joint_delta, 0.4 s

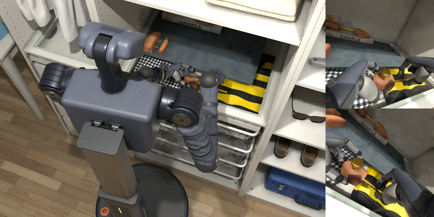R joints -9 17 0 133 6 -87 17, 410 -267 980, -1 -2 -100, 99 -13 -1, 6, tips 15 36 124, 23 58 125, 6 57 125, -10 42 56, -22 42 51. L joints 11 6 -49 100 18 -39 62, 427 -170 979, -9 -83 -56, -99 12 -1, 46, tips 16 -16 124, 24 -77 125, 7 -78 126, -10 -43 56, -22 -42 51. Torso joints 845. Base. Camera -547 -356 2424, 48 16 -86, 26 -97 -4

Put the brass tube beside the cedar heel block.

R515482466498467488511494t500515495i499495499m500491496r500500500l501499501 L500500499494501499500485t502462488i497521495m499520494r500501500l501500500 B500500500
